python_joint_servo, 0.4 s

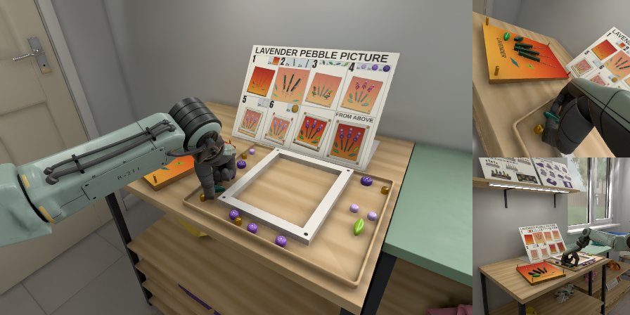R joints 28 -5 100 26 -69 -46, 498 -115 6, -1 0 -100, 97 24 -1, 4, tips 22 39 128, 24 73 130, 8 53 90, -13 48 80. Torso joints 716. Base. Camera 50 -395 416, 77 37 -52, 40 -91 -6
arm.servo_j([0.492, -0.087, 1.751, 0.445, -1.196, -0.802])
arm.gripper.move(0.004)
arm.move_thumb(0.022, 0.039, 0.128)
arm.move_index(0.024, 0.073, 0.130)
arm.move_middle(0.008, 0.053, 0.090)
arm.move_ring(-0.013, 0.048, 0.080)
torso.move(0.716)
base.move(0.000, 0.000, 0.000)

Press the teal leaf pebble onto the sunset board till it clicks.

arm.gripper.move(0.003)
arm.move_thumb(0.022, 0.040, 0.127)
arm.move_index(0.024, 0.069, 0.129)
arm.move_middle(0.008, 0.052, 0.087)
arm.move_ring(-0.013, 0.048, 0.078)
